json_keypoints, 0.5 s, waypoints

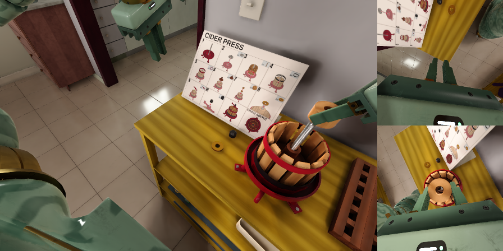R 512 -46 1080, 20 46 -86, 92 -40 -1, 49. L 446 329 1130, 25 0 -97, -97 -2 -25, 15. Base. Camera 147 44 1331, 55 37 -75, 55 -83 0
{"right": {"points": [488.0, -101.9, 1183.9, 480.0, -32.6, 1080.3, 543.2, -60.4, 1079.9]}, "left": {"points": [415.4, 328.5, 1246.2, 429.2, 328.3, 1125.7, 462.6, 328.9, 1134.5]}, "base": [0.0, 0.0, 0.000]}

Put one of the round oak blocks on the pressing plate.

{"right": {"points": [484.2, -94.4, 1126.0, 480.6, -26.8, 1022.6, 534.8, -50.7, 1022.1]}, "left": {"points": [415.6, 328.2, 1246.4, 429.4, 328.0, 1125.9, 462.8, 328.6, 1134.7]}}
